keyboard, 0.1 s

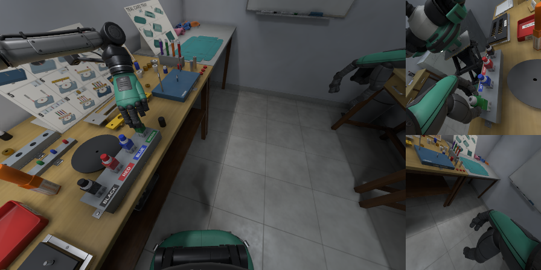R 410 228 336, 0 100 0, -23 0 97, 47, tips 15 16 125, 24 77 125, 6 78 125, -9 41 66, -21 39 60. L -214 314 312, 0 100 0, -35 0 94, 22, tips 15 -28 125, 24 -65 125, 6 -64 126, -10 -43 56, -22 -42 51. Base. Camera 428, 0 78 63, 100 0 0

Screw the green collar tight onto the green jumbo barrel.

R> x1 L> a1 q11 z3 thumb 0 2 0 index 0 -2 0
